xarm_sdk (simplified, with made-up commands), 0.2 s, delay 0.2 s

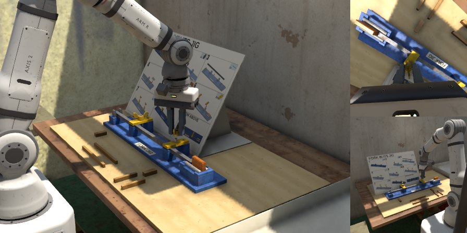R 494 -51 105, 0 0 -100, -61 79 0, 18. Base. Camera -189 -1070 632, 51 77 -37, 83 -56 0
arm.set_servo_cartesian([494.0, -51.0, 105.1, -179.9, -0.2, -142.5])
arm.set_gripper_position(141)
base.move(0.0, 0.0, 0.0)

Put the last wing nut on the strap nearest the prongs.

arm.set_servo_cartesian([492.9, -49.3, 102.2, -180.0, -0.2, -142.5])
arm.set_gripper_position(3)
base.move(-0.2, 0.0, 0.0)
